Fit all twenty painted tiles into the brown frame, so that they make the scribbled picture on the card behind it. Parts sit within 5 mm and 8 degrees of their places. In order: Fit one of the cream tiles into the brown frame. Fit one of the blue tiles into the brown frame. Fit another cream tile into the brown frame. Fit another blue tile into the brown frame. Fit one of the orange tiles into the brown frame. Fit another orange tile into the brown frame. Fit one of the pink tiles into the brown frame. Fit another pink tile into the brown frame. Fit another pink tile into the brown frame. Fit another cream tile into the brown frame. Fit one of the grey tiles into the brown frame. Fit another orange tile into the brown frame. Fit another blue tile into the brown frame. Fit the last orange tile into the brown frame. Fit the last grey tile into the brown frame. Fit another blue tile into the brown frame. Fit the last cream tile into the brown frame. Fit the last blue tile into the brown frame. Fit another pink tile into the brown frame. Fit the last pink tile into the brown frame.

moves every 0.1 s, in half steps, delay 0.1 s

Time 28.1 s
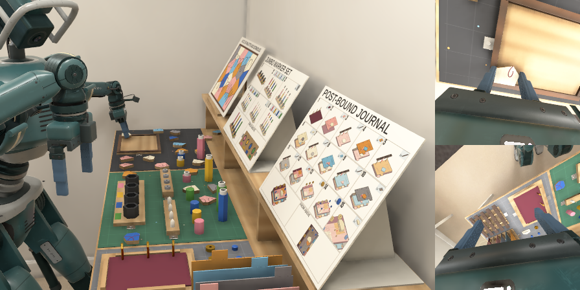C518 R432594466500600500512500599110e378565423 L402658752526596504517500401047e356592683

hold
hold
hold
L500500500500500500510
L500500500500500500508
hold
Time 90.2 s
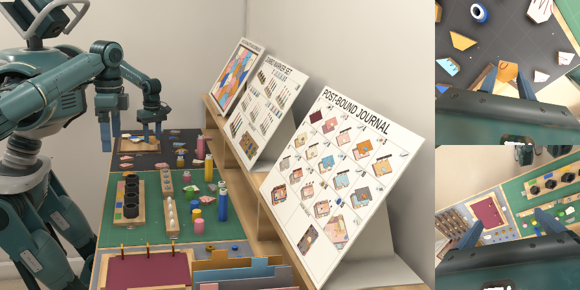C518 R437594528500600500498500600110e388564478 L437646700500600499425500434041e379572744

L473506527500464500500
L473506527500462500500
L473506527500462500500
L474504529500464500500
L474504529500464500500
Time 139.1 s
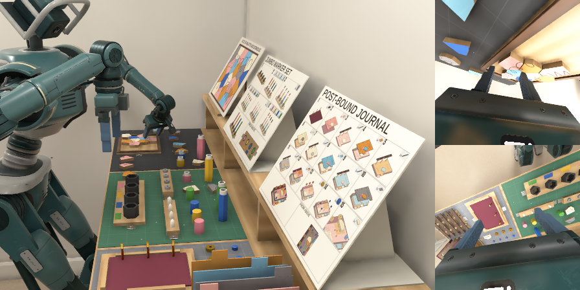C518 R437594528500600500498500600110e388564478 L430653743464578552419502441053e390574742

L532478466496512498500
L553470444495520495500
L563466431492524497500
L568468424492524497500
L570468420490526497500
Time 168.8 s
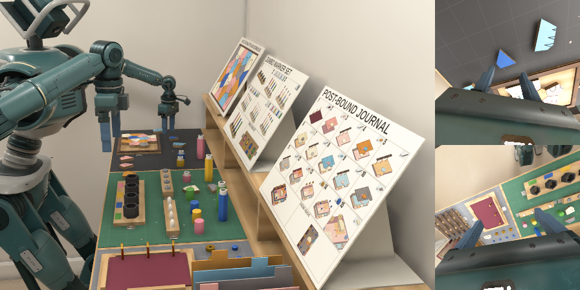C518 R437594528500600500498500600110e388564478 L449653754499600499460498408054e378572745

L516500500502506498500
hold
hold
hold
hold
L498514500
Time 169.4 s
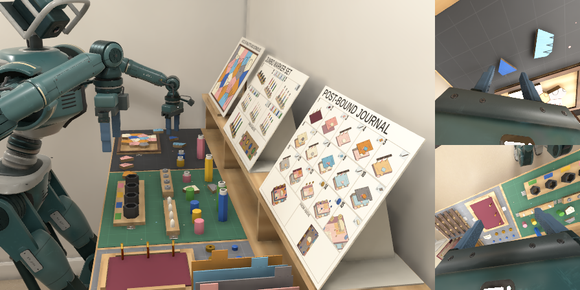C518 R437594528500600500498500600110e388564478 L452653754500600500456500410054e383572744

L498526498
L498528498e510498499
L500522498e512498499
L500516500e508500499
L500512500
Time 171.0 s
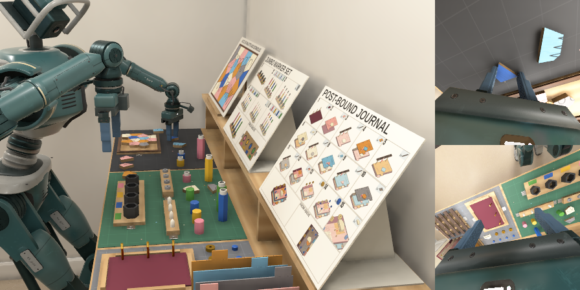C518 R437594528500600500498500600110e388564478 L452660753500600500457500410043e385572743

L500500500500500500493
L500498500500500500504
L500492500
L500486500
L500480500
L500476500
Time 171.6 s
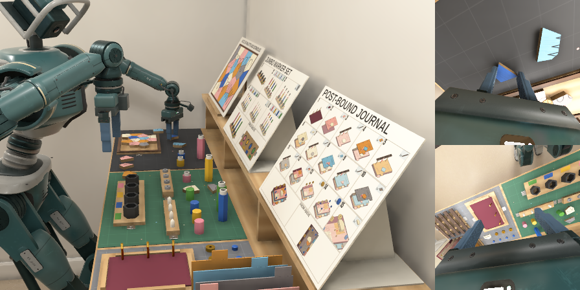C518 R437594528500600500498500600110e388564478 L452658753500600500457500410042e385572744

L500476500
L500480500
L500488500
hold
hold
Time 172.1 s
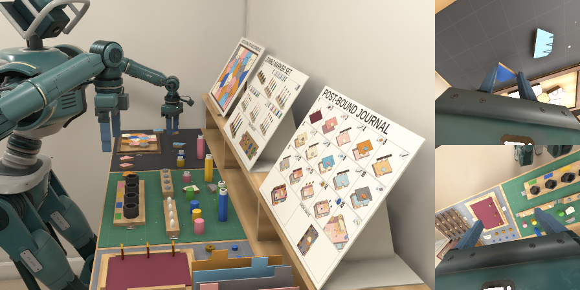C518 R437594528500600500498500600110e388564478 L452653753500600500457500410042e382572744

hold
L495500491500504500500
L487498478500508500500
L469496454500516500500
L454494432500526500500
L443496421498532500500
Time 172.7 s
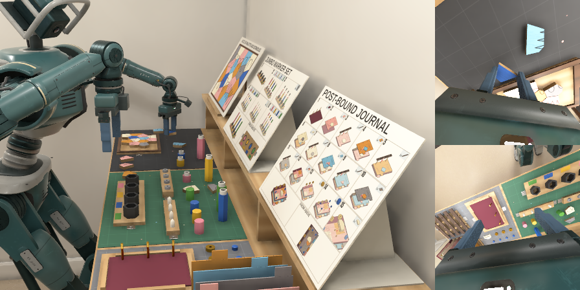C518 R437594528500600500498500600110e388564478 L449653748500600500451500413042e378572745

L440498414498534502500
L440500410498534502500
L442500412500534502500
L444502417500532500500e468508496
L449506425498528500500e474510497
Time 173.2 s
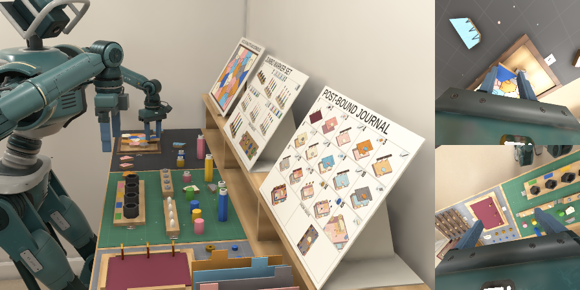C518 R437594528500600500498500600110e388564478 L433652724500600500425500433042e365573745

L464508447498520502500
L481506472498512502500
L493504489
L498502498
hold
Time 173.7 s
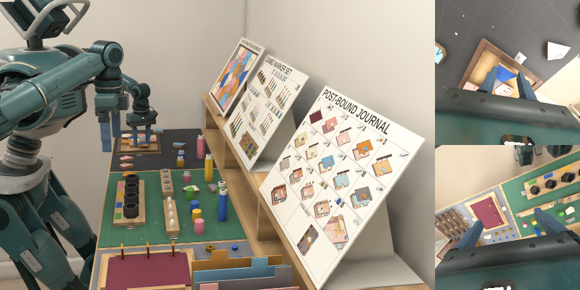C518 R437594528500600500498500600110e388564478 L425653712500600500415500447042e362574745

hold
L500504500502500500500
L498508500502500498500
L498510500
L500510500
L502510500
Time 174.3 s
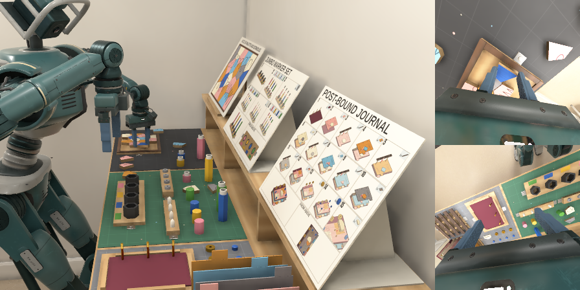C518 R437594528500600500498500600110e388564478 L424655712500600500416501446042e362574745

L500510500
L500510500
L500508500
L500506500
L500504500
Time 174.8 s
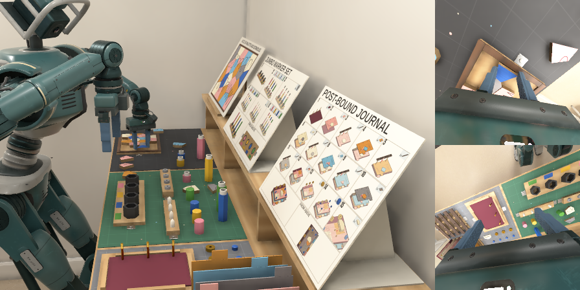C518 R437594528500600500498500600110e388564478 L425658712500600500416501446042e364574745

L500502500
hold
hold
L500500500500500500510
L500500500500500500508
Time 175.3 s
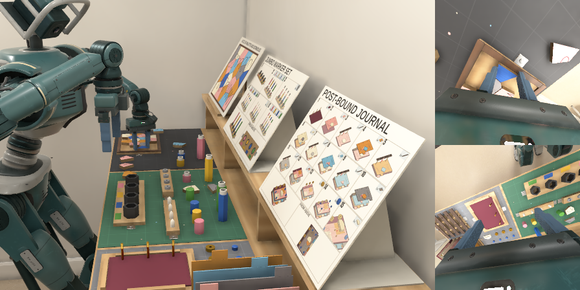C518 R437594528500600500498500600110e388564478 L425658712500600500416501446043e364574745

hold
hold
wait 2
L500490500
L500482498500500500508
L499482490500502500500
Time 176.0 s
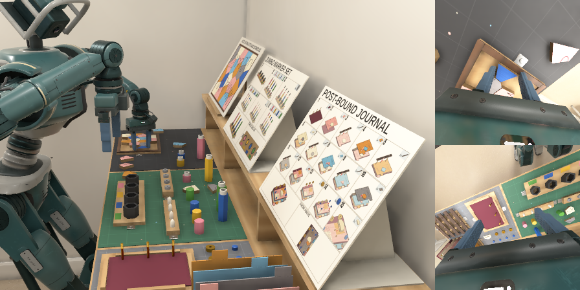C518 R437594528500600500498500600110e388564478 L425657712500600500416501446050e363574745

L499486476500506500500
L501488444500514500500
L501492413500520500500
L499496397500524502500
L499498393500526502500
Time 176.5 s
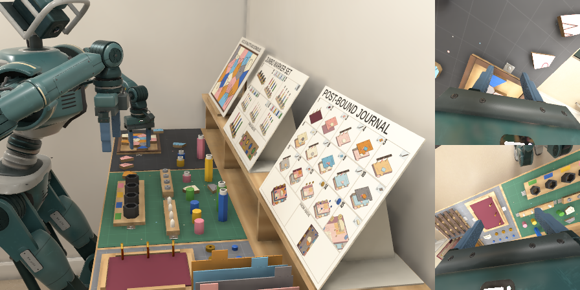C518 R437594528500600500498500600110e388564478 L425654700501600500411501455058e371573745

L499498393500526500500e620494476
L499498393498526500500e626492461
L499498391498526500500e630492445
L499498393500526500500
L499498395500524500500
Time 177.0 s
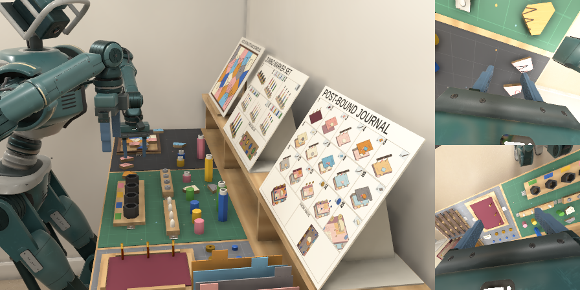C518 R437593528500600500498500600110e389564478 L425653669500600501402500479058e405571736

L500498399498524500500
L501500426498518500500
L500500454498512500500
L501500478
hold
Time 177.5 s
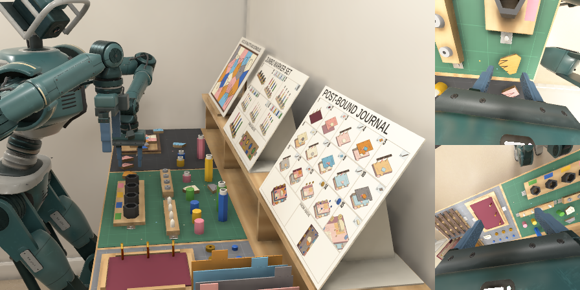C518 R437594528500600500498500600110e388564478 L425653647500600501400500497058e428574717

hold
hold
hold
L500512502
L500524502500500502500
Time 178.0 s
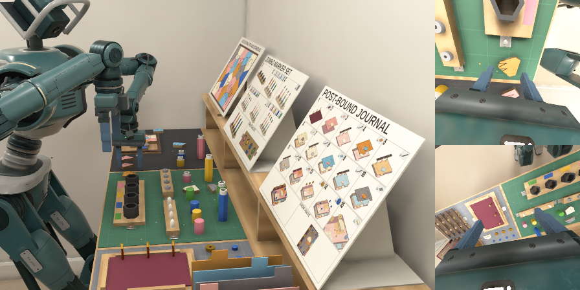C518 R437594528500600500498500600110e388564478 L425653646500600500400500498058e429574717

L500526502
L500522500
L498518500e505504491
L500512500e505498495
L502506500e500502500
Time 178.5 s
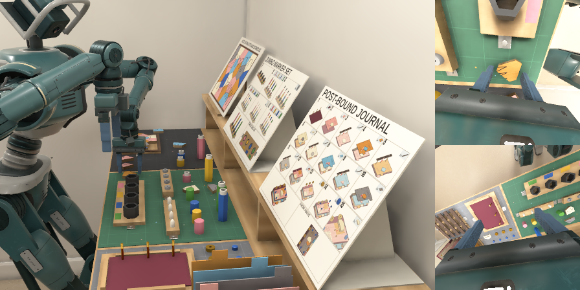C518 R437594528500600500498500600110e388564478 L425659646499600500400499498058e429577716

hold
hold
L500500500
L500500500500500500493
hold
hold
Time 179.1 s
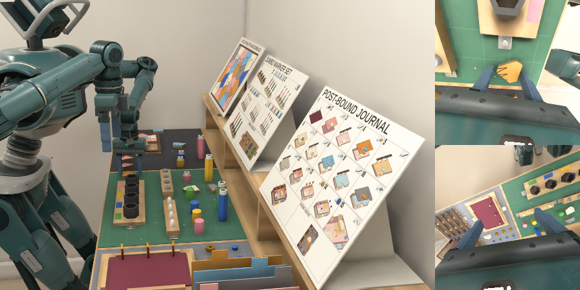C518 R437594528500600500498500600110e388564478 L425660646500600500400500498056e429578716

L500500500500500500493
hold
L500500500500500500493
hold
L500500500500500500493
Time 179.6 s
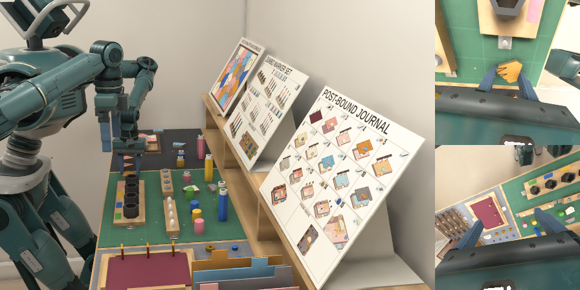C518 R437594528500600500498500600110e388564478 L425660646500600500400500498046e429578716

L500496500500500500504
L500490500
L500484500
L500478500
L500476500
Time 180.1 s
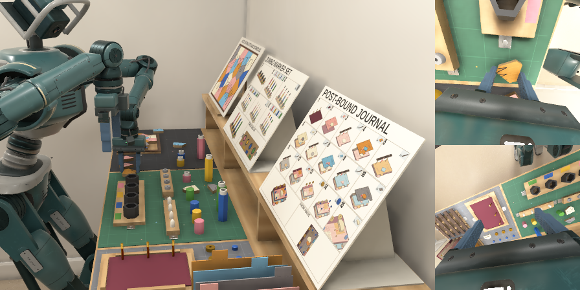C518 R437594528500600500498500600110e388564478 L425657646500600500400500498046e429577716

L500478500
L500484500
hold
hold
hold
L500500502500498500500
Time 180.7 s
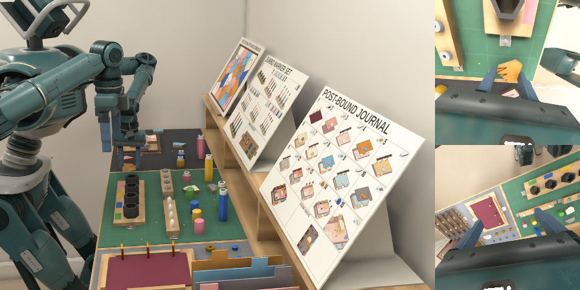C518 R437594528500600500498500600110e388564478 L425653646500600500400500498046e428574717

L499498506500492500500
L498498516500482500500
L495500524500472502500
L495500528500468502500
L494498530502464500500
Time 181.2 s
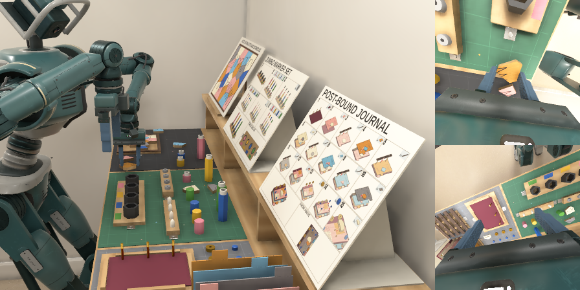C518 R437594528500600500498500600110e388564478 L424653650499600500402499482046e425574721

L494498532502462500500
L496500532500462502500
L496500532500462502500e464494532
L494498532500464502500
L494498532500464500500
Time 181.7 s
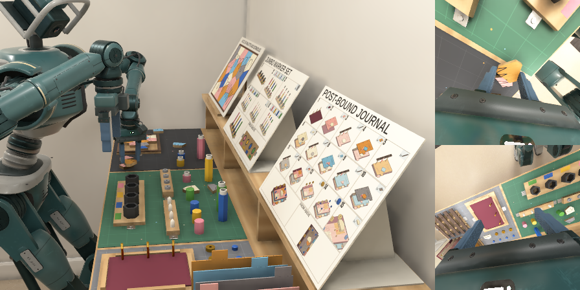C518 R437593528500600500498500600110e388564478 L423652659498600499415498448046e416574729

L494500532500462500500
L496498530500462502500
L496498530500462502500
L496498532500462500500
L494498532498464500500
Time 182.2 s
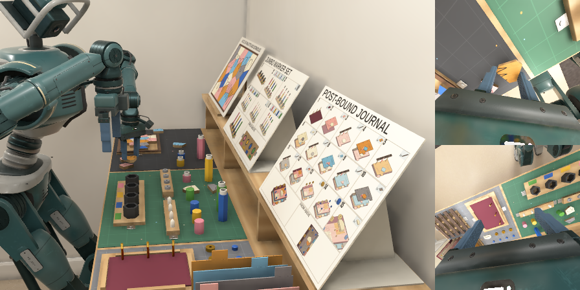C518 R437594528500600500498500600110e388564477 L421652668497600498439497421046e404574737

L494498532498464500500
L496500532500462502500
L496500532500462502500
L496498532500462500500
L496498530500464500500
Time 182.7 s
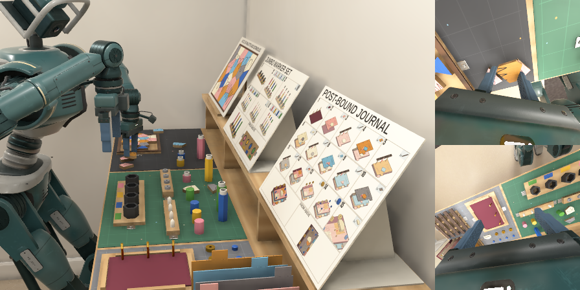C518 R437594528500600500498500600110e388564477 L420652677498600495471495404046e390574742

L498500530498464500500
L498500532498462500500
L496498532500462500500
L496498532500462500500
L496500532498464500500
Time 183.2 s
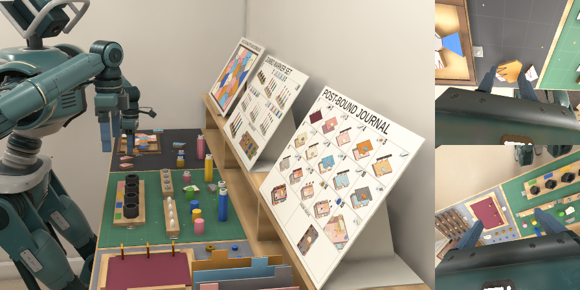C518 R437594528500600500498500600110e388564477 L419651685500600494507494400046e376573745

L496500532498464500500
L498498532500462500500e454502498
L498498532500462500500e456504499
L496500532500464498500e456504497
L496500532500464498500
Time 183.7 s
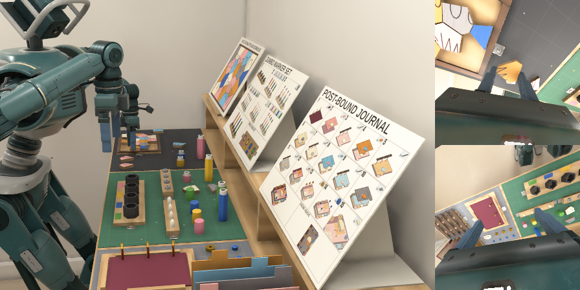C518 R437594528500600500498500600110e388565478 L418651694503600493542492410046e363573745

L496500532498462500500
L498498532498462500500
L496498532500464498500
L496500532500462498500
L496500534500462500500
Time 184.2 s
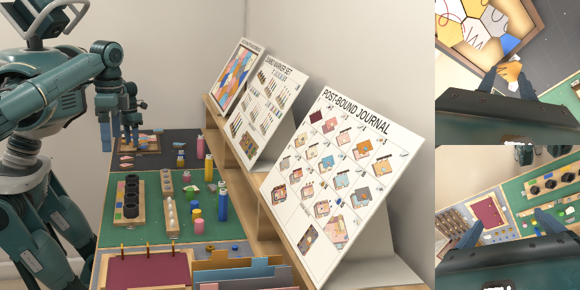C518 R437594528500600500498500600110e389565478 L417651703507600494571491430046e353573743

L496500534500462500500e467504492
L496500532498464498500e469506490
L499502528500468498500e477504493
L497506524500472500500
L498506516500482500500
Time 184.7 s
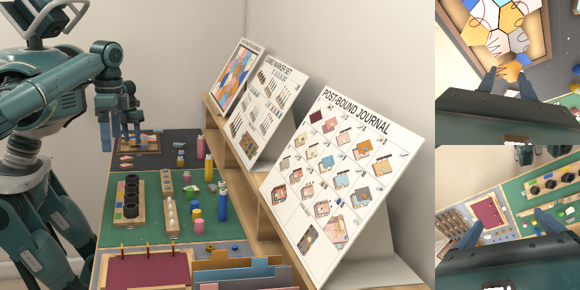C518 R437593528500600500498500600110e388564478 L416651712510599496590489458046e345574741

L499506510500490500500
L500504504
hold
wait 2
L498504500500500498500
L498508500
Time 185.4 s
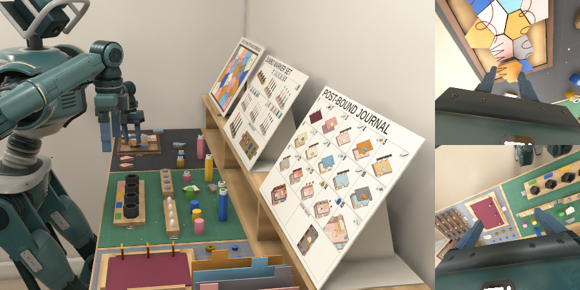C518 R437594528500600500498500600110e388564478 L415652714510599497593489465046e343574741

L498510500
L500512502
L500512502
L500510500
L500508498
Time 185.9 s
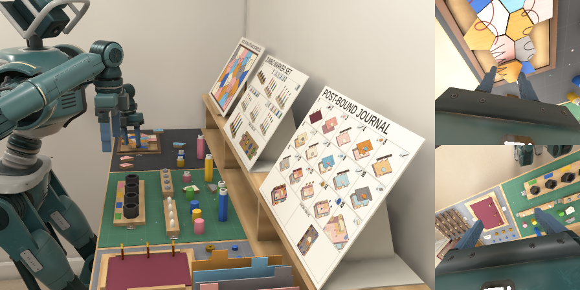C518 R437594528500600500498500600110e388564478 L415655714511599497593489465046e344573741

L500508500
L500506500
L500504500
hold
hold
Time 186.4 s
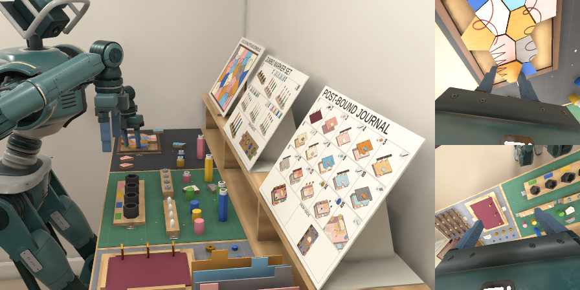C518 R437594528500600500498500600110e388564478 L415657714511599497593489465046e345573741

hold
L500500500500500498510
L500500500500500498508
hold
hold
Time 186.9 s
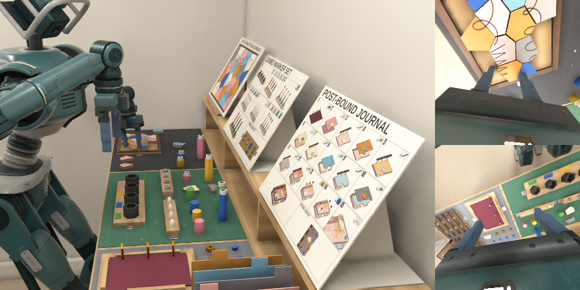C518 R437594528500600500498500600110e388564478 L415657714512599497593488465054e344573741

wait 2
L500492500
L502482498500500500505
L507478493
L516478482502502500500
L537478458504504500500
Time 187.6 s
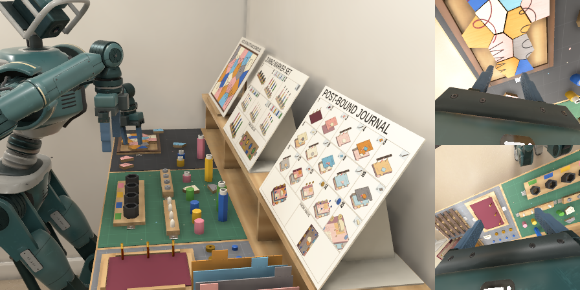C518 R437594528500600500498500600110e388564478 L416653713512599497593488464059e344573741

L558478437506504501500
L566480425508506499500
L568480422510506499500
L566480419510506499500
L566480421508506499500
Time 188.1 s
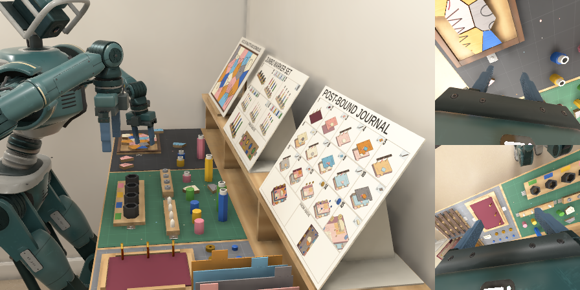C518 R437594528500600500498500600110e388564478 L433647694512599504591491459059e373573745

Re498500500 L568480424508506499500e636482460
L568480422508506499500
L568480422508506499500
L568482422508506499500
L570480420508506497500
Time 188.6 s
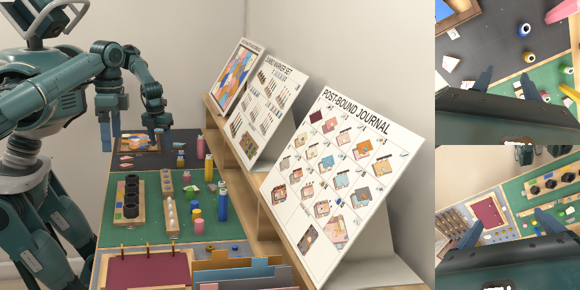C518 R437594528500600500498500600110e388564478 L452642672513599511588494454059e410569733

L568480420506506497500e585484416
L570480420506506497500
L570480420508506497500
L570480420508506497500
L570484420508506497500
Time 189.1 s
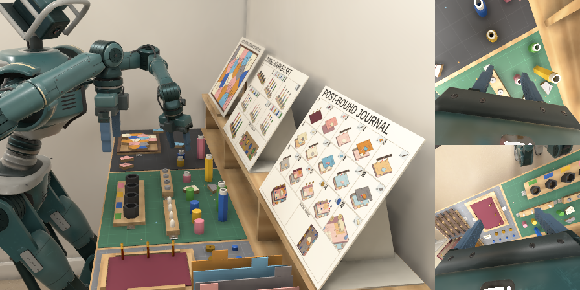C518 R437593528500600500498500600110e388564478 L471636650515597519586497448059e434565710

L568492422508506497500
L568502422508504497500
L561526431506504497500
L554548440506506497500
L547568445504504497500
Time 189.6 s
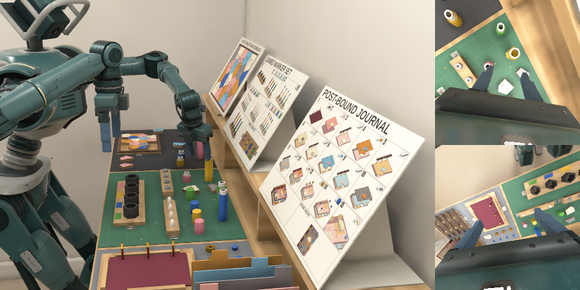C518 R437594528500600500498500600110e388564478 L490638629517595525583500445059e445567682

L542576453504504497500
L530564467
L519544480502502496500
L511522493
hold
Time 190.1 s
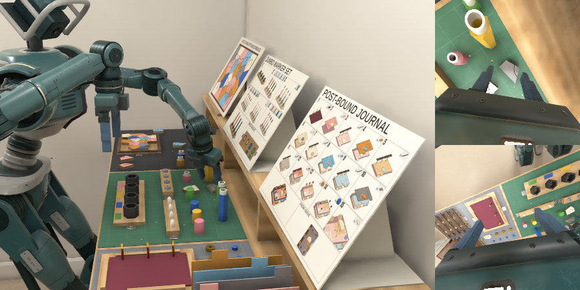C518 R437594528500600500498500600110e388564478 L498654619519594529582501443059e446579662

hold
hold
hold
hold
L503510504
L509518507498500500500
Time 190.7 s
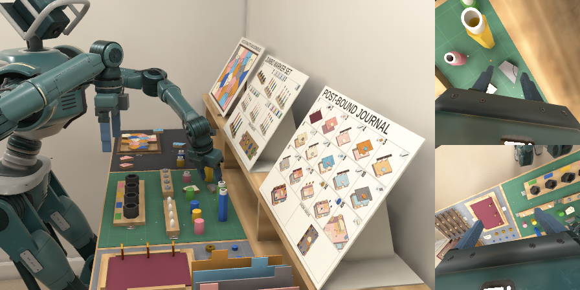C518 R437594528500600500498500600110e388564478 L498654620520594528582500443059e446580662

L509520507
L507516507
L503512506
L501508504
hold
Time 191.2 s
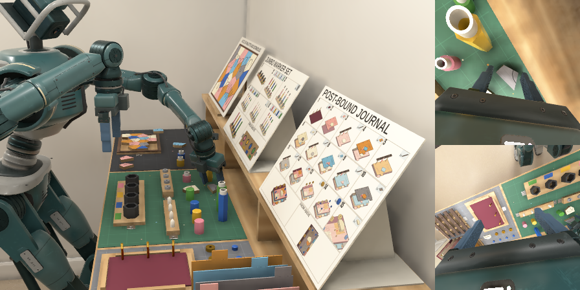C518 R437594528500600500498500600110e388564478 L500658621520594528582500443059e446582662

L500502500
L500502500500500500493
hold
hold
L500500500500500500493
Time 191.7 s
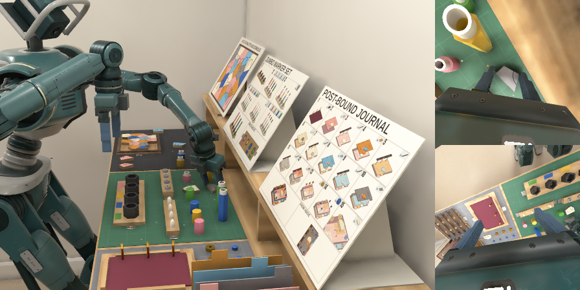C518 R437594528500600500498500600110e388564478 L500659622520594528582500443052e445583662

hold
L500500500500500500493
hold
L500498500500500500493
L500498500500500500504
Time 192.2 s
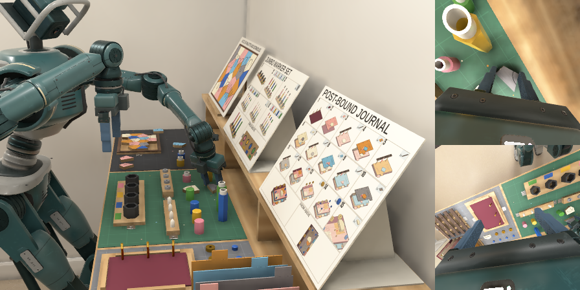C518 R437594528500600500498500600110e388564478 L500659622520594528582500443046e445583662

L500494498
L498490498
L495486493
L495484493
L495484491
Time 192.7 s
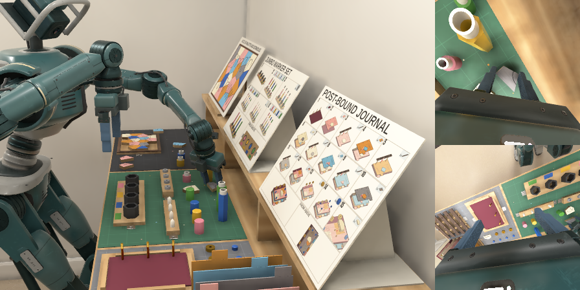C518 R437594528500600500498500600110e388564478 L500657621520594528582500443046e446582662

L495486493
L497492496
hold
hold
L495492505500502500500
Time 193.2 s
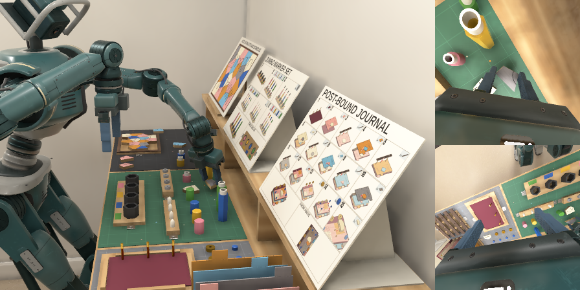C518 R437594528500600500498500600110e388564478 L499654620520594528582500443046e446580662

L486480512500506500500
L474458529500512500500e503456557
L460442545500516500500
L449450558500520502500
L441468567502524502500
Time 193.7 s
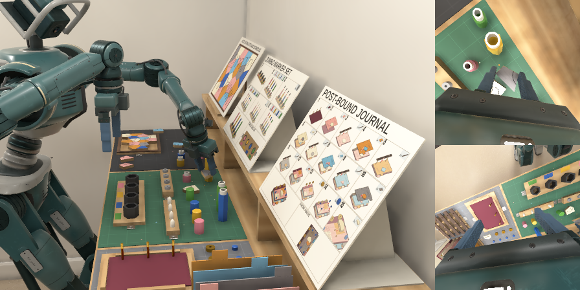C518 R437594528500600500498500600110e388564478 L493646625523594526577499436046e446572674

L438486575502528502500
L434498579500530502500
L432502580500530502500
L434500581500530502500
L435500585500530502500
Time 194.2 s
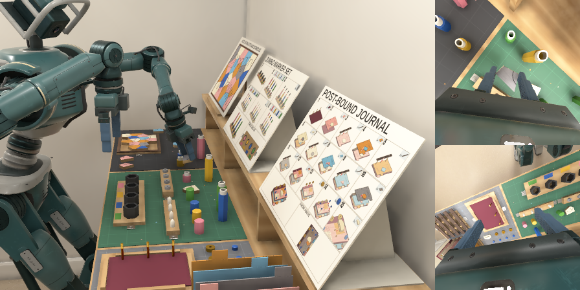C518 R437594528500600500498500600110e388564478 L476641646529594519557499418046e438565702

L437500589502532500500e426488598
L437502589502532500500e412492596
L439502587500532502500e396500594
L443504588500532502500
L447506588500532500500
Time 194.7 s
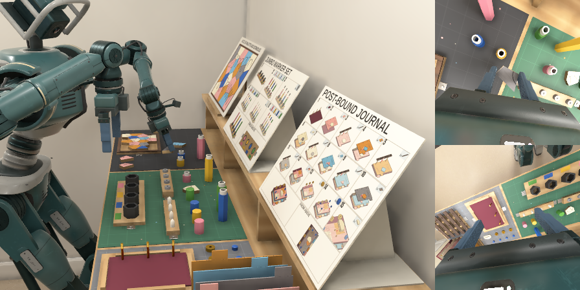C518 R437594528500600500498500600110e388564478 L458642670533594510529500404046e415563730

L449510588500532500500e347540568
L455510589500534500500
L458512594500534500500
L462512598500534500500
L466512601502536500500e374518495
